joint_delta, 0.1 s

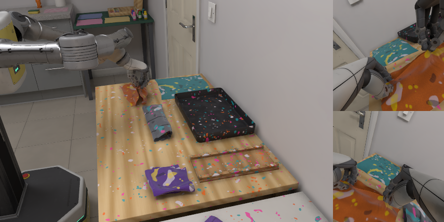R joints 84 50 -81 103 -124 62 -96, 638 -55 882, 2 17 -99, 100 2 3, 0, tips 18 46 133, 25 57 136, 7 59 135, -11 54 131. L joints 50 44 -63 118 27 -77 85, 637 85 818, 4 -19 -98, -100 -1 -3, 1, tips 18 -45 132, 24 -62 134, 7 -63 134, -11 -60 131. Torso joints 635. Base. Camera 528 -1284 1427, 16 86 -49, 98 -20 -4

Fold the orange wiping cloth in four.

R502501501501503502500500t500505498i499495498m500500500r500500500 L506503505506510490500499t500496499i500503499m500502500r500500500 B500500500
